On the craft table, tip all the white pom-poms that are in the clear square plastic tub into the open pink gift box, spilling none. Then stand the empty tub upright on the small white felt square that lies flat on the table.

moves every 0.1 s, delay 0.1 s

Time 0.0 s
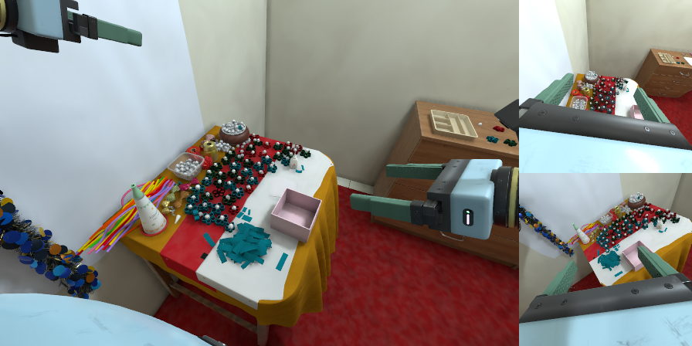C543 R540561313437549561574513566110e611582235 L436520363539537585589510455110e377562299

hold
L501501500498501499500
L503503501496504499500
L507506502492508497500
L510509502487511494500
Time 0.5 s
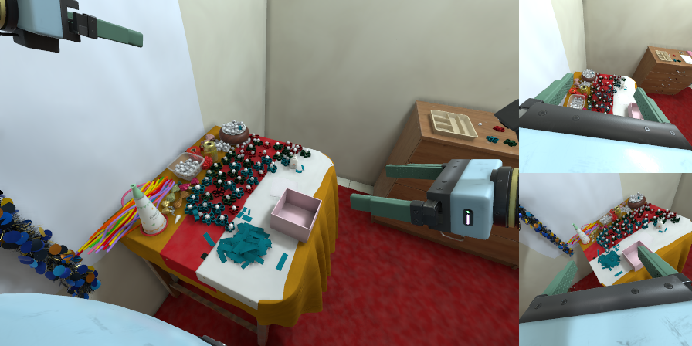C543 R540561313437549561574513566110e611582235 L437521363543540581587507451110e377561299

L514512503482515490500
L517515503477518485500
L518516503473519480500
L518515504470517477500
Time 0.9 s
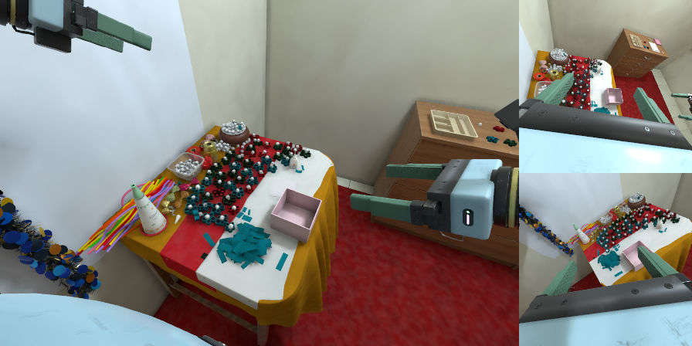C543 R540561313437549561574513566110e611582235 L444528365571551549568468434110e377559301

L517515505467514477500
L515515506464511479500
L513515507461508482500e511499515
L511516510460505486500e515502518
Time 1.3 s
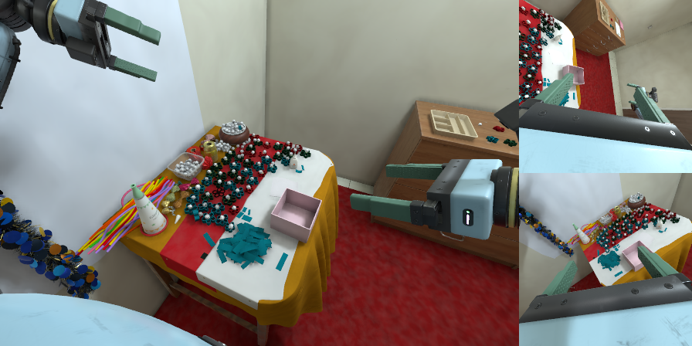C543 R540561313437549561574513566110e611582235 L450534367590542514543424451110e379558305

L510517512459503490500e517503519
L510518514457501493500e520504520
L509519516457499496500e522505520
L508520518457498499500
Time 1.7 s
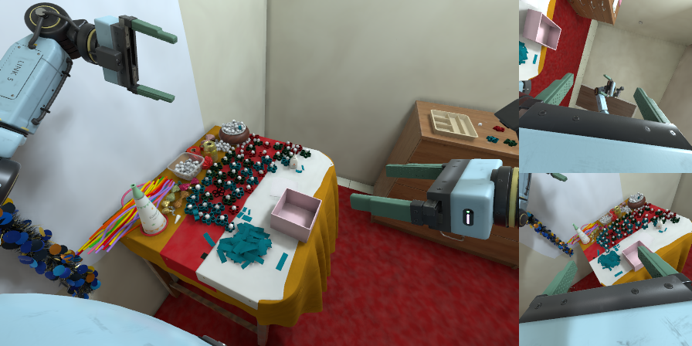C543 R540561313437549561574513566110e611582235 L455543373595527486529405514110e389559315

L507522521457496502500
L506524523458494506500
L504528524459491511500
L502531526461489516487
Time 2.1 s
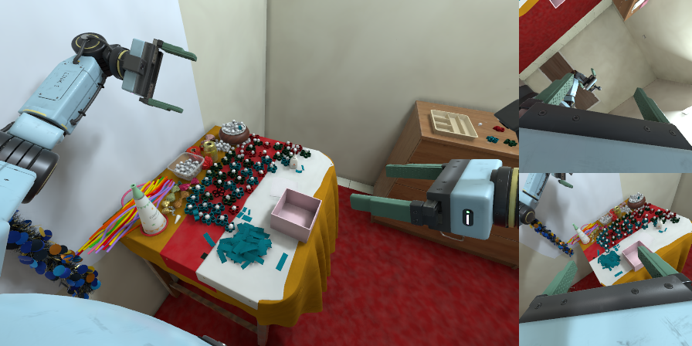C543 R540561313437549561574513566110e611582235 L458554383595523478532436570110e398559323

L499533527465487521500
L496535527469485525476
L491537526474483530500
L486539524479481534486
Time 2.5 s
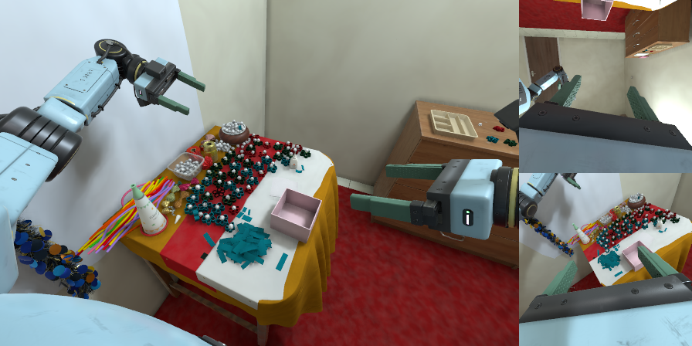C543 R540561313437549561574513566110e611582235 L457567393588543481529482594083e405554328

L482539522486482538500
L477539520492485541486
L474537518499490542500
L470537516505494544487
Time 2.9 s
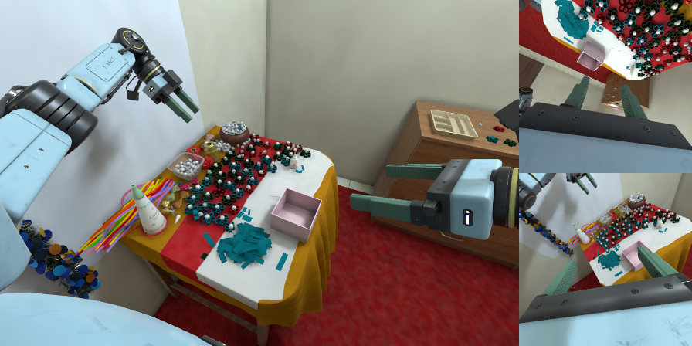C543 R540561313437549561574513566110e611582235 L447586403549587489504510599056e415544334

L467535515511500543500
L465535514515506541486
L467532512517512535500
L470528510518516528500
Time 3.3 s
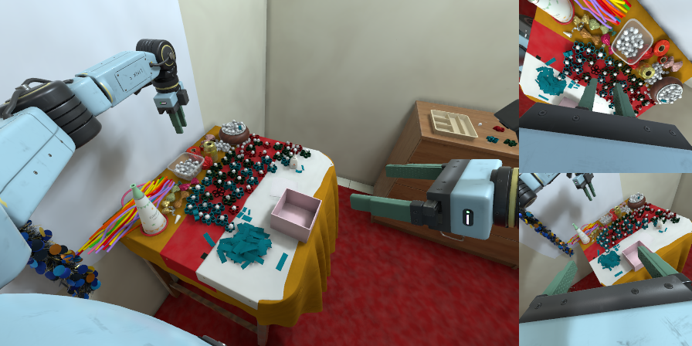C543 R540561313437549561574513566110e611582235 L432600409492599509510492599030e412546333

L475523508516516521500
L481518506513514514500
L488512504509511508500
L493507502505507504500
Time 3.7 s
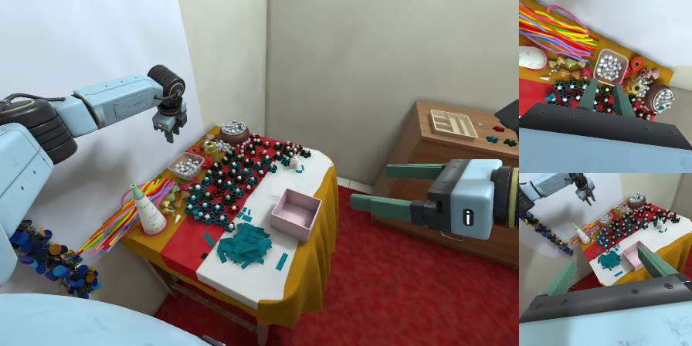C543 R540561313437549561574513566110e611582235 L424607412475592530532478592030e405549329

L497503501503503502500
hold
L500500500500500500500
hold
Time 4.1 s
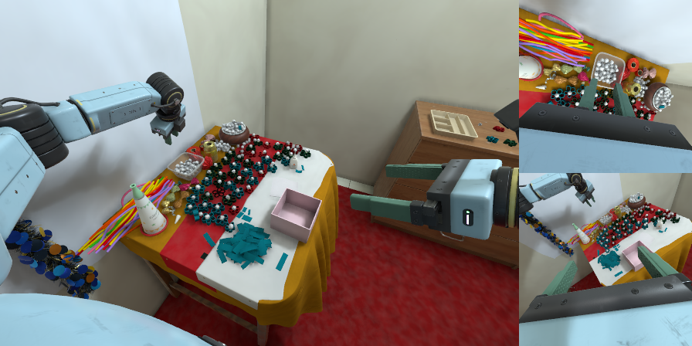C543 R540561313437549561574513566110e611582235 L423609412474590535537476590030e402550327

hold
R500503500 L500503500
R500509500e500509500 L500509500e500511500
R500518500e500518500 L500518499e500520500
R500524500e500523499 L500525499e500524500
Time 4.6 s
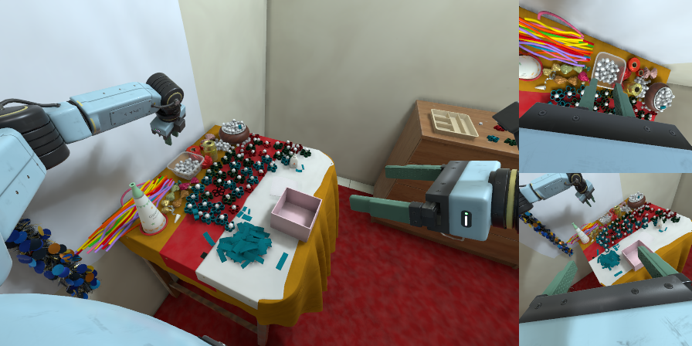C543 R540562313437549561574513566110e611581235 L423609412474590535537476590030e402549328

R500525500e500523498 L500525500e501523500
R500523500e500522499 L500523500e501522500
R500522500e500521499 L500521500e500521500
R500518500e500519501 L500518501e500519500
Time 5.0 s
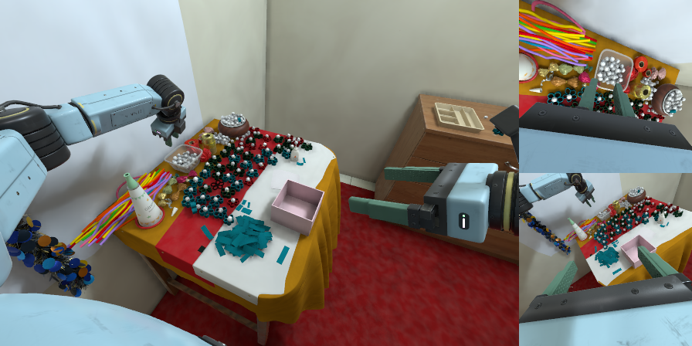C543 R540563313437549561574513566110e611583234 L423610412474590535537476590030e402551327

R500511500e501515504 L500511500e499515500
hold
hold
hold
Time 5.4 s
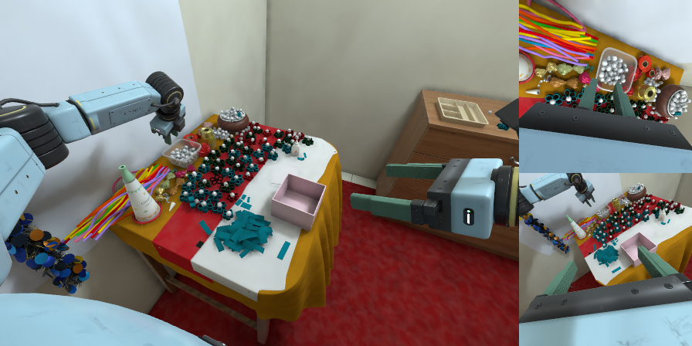C543 R540561313437549561574513566110e611582236 L423608412474590535537476590030e402550327

L500501500
hold
L500504500
L499511500
L498520501
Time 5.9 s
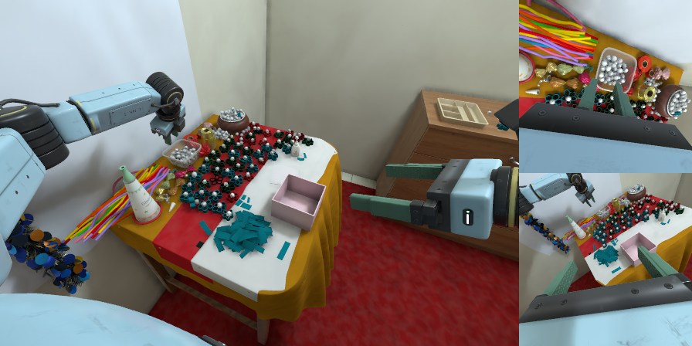C543 R540561313437549561574513566110e611582235 L423610412474590535537476590030e402551327

L497528502
L496533503
L494535505500501500500
L493533507
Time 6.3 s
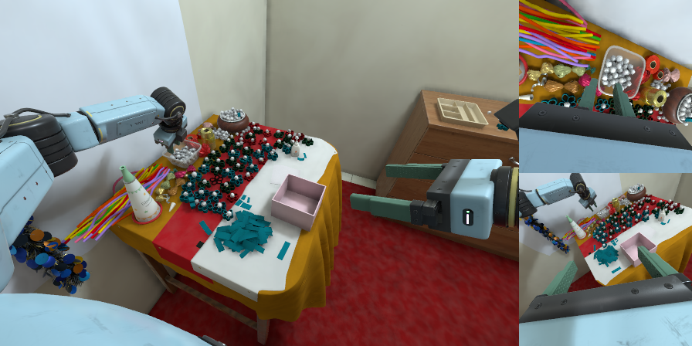C543 R540561313437549561574513566110e611582235 L422620413474590535537476590030e404555328

L493528508
L495523507
L496517507
L496513506
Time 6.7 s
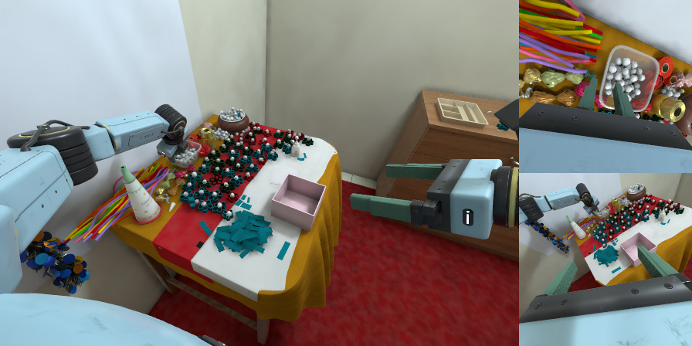C543 R540561313437549561574513566110e611582235 L419633416474590535538476590030e411560329

L497511504
L498508502
hold
hold
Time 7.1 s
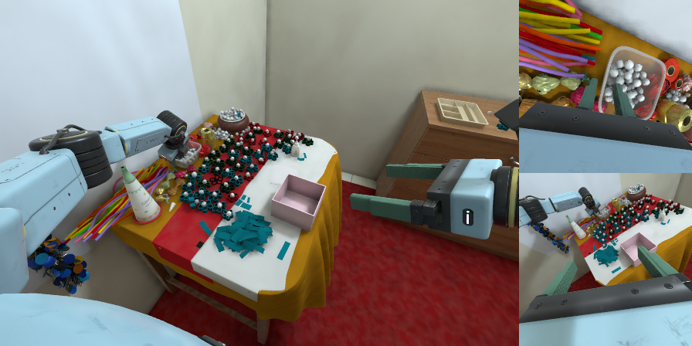C543 R540561313437549561574513566110e611582235 L418638417474590535538476589030e415563330

L500500500500500500470
L500500500
hold
hold
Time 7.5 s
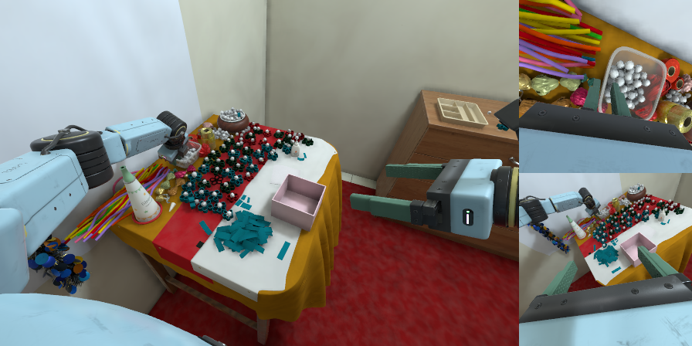C543 R540561313437549561574513566110e611582235 L418638418474590535538476589013e415563330

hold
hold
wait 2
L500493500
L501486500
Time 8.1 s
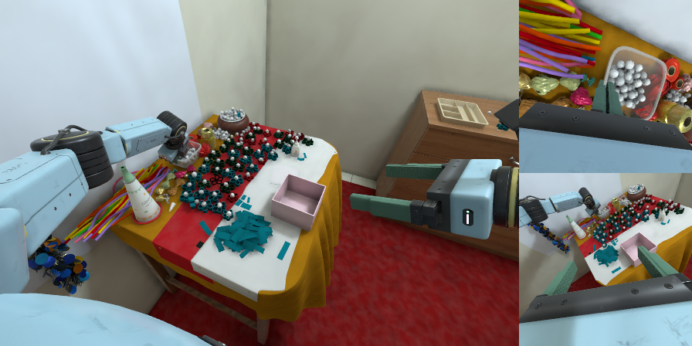C543 R540561313437549561574513566110e611582235 L418638417474590535538476590002e415562330

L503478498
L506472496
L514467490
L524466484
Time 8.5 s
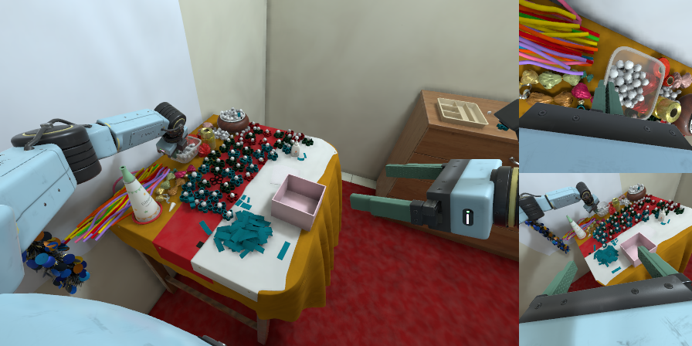C543 R540561313437549561574513566110e611582235 L419629417474590535538476589004e410559329

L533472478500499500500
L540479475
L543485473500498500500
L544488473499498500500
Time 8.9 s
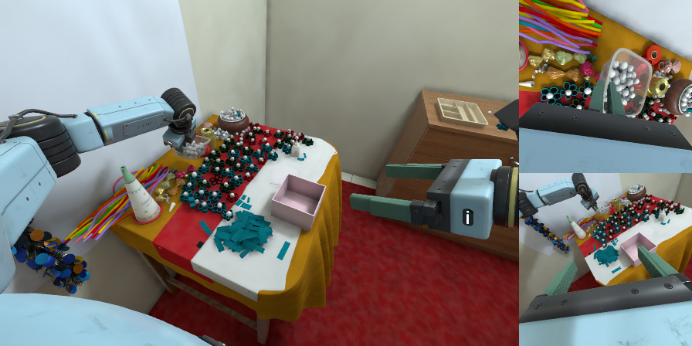C543 R540561313437549561574513566110e611582235 L432617408474590535537475590009e404555328

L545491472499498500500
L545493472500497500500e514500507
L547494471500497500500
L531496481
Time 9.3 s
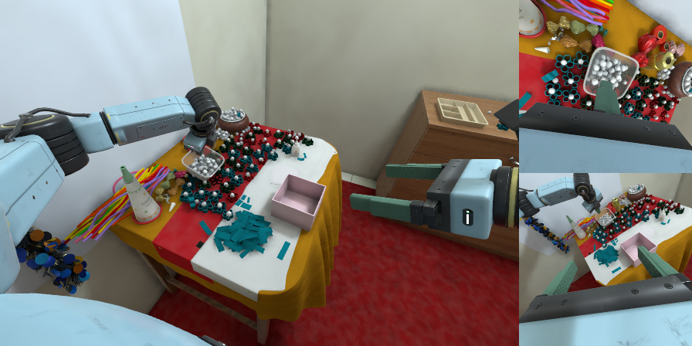C543 R540561313437549561574513566110e611582235 L454612394473590535533475591000e410555331

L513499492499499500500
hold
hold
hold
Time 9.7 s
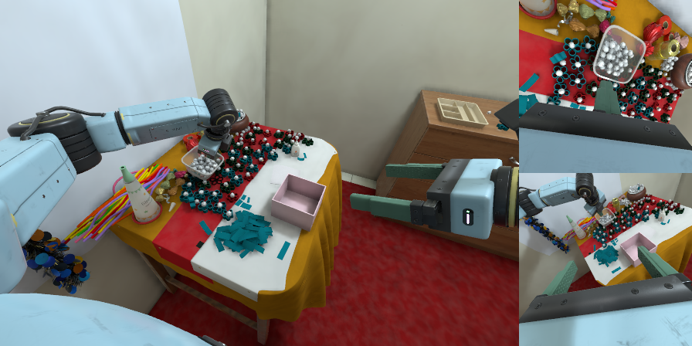C543 R540561313437549561574513566110e611582235 L460611390472590533532476592000e412555331

L496505499500500501530
L490511498501501503500
L485518499502502508500
L482521500503502513500
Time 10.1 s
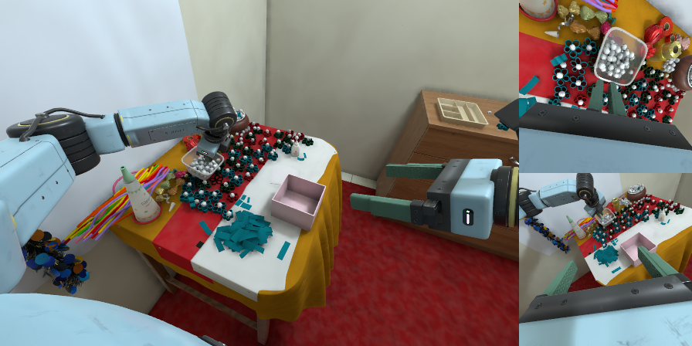C543 R540561313437549561574513566110e611582235 L458613390471589534533476591017e411556331

L481522502503503515500
L480522505503503514500
L482522507502502510500
L486520507
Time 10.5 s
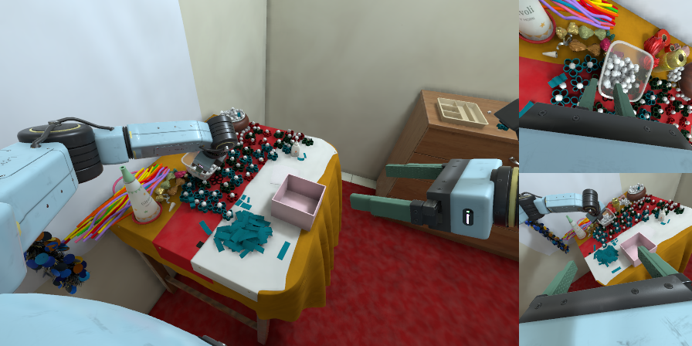C543 R540561313437549561574513566110e611582235 L448624391454579540542480589030e413561330

L489517507500500501500
L491514506
L493510505
L495508504
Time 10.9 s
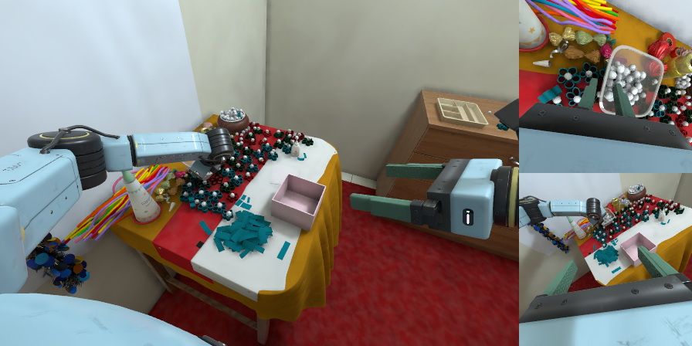C543 R540561313437549561574513566110e611582235 L444631394452578540542481589030e414563329

L497505502
hold
hold
L500499500500500500470
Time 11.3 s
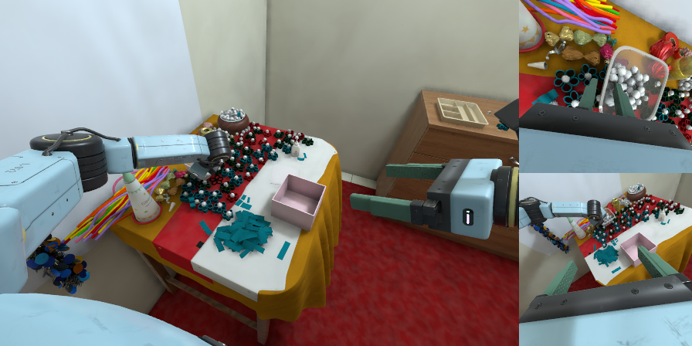C543 R540561313437549561574513566110e611582235 L443633395452578540542481588030e414563329

hold
hold
hold
hold
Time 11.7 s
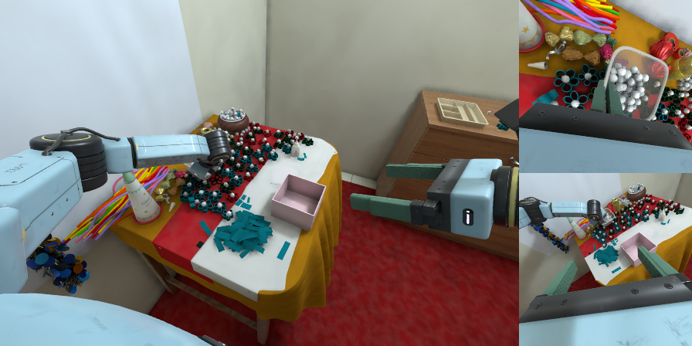C543 R540561313437549561574513566110e611582235 L443632395452578540542481588003e414563329

hold
L500494500500500499500
L501487500500500498500
L503478499499500496500
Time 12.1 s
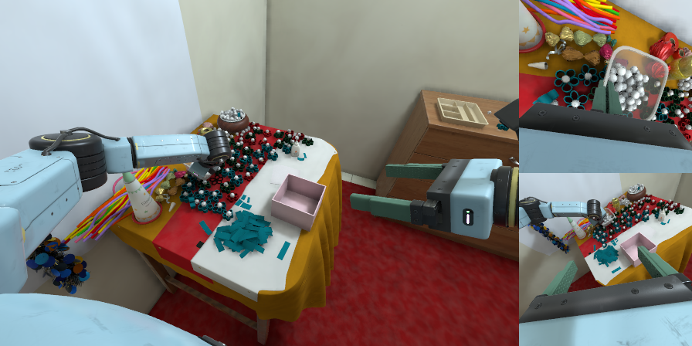C543 R540561313437549561574513566110e611582235 L443632395453579540542480588002e413563329

L507471496498500494500
L515466491498500492500
L525467485498500491500
L534473479498500491500
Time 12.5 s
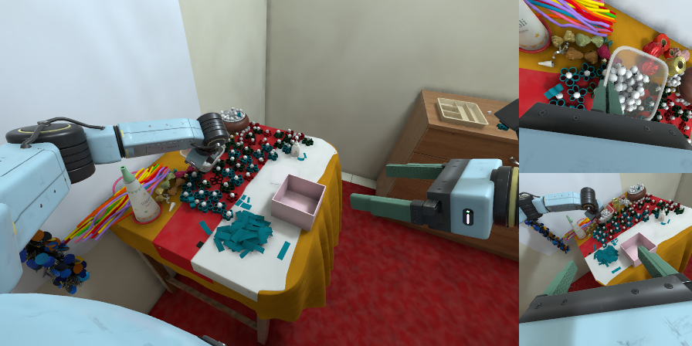C543 R540561313437549561574513566110e611582235 L448618392461584538540478589002e409557329

L542482475498500491500e508495505
L546489473498499492500
L547492472498499494500
L546495472499499496500
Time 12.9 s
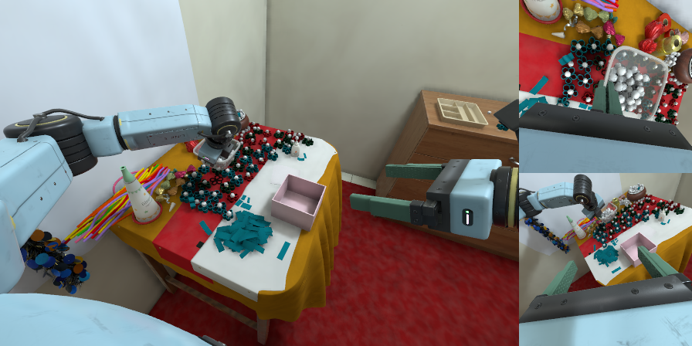C543 R540561313437549561574513566110e611582235 L463611383471589536537476590002e412556331

L545497473500499499500
L545497473500499500500
L545496472499499500500
L545495472496498499500
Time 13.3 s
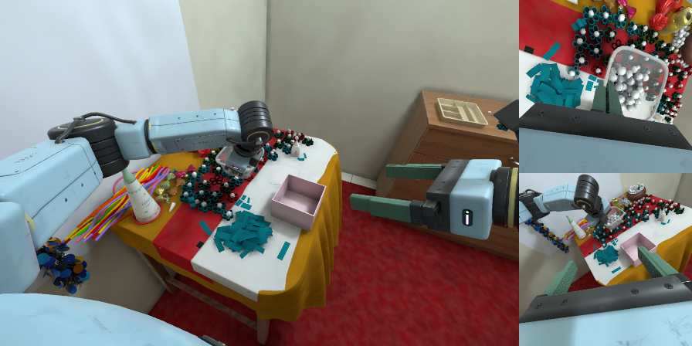C543 R540561313437549561574513566110e611582235 L485609369473590534535476591002e429560334

L545494471493498497500e538502504
L546494471490499495500e537499503
L546493471487499494500e534491503
L546492471485499493500e532484503
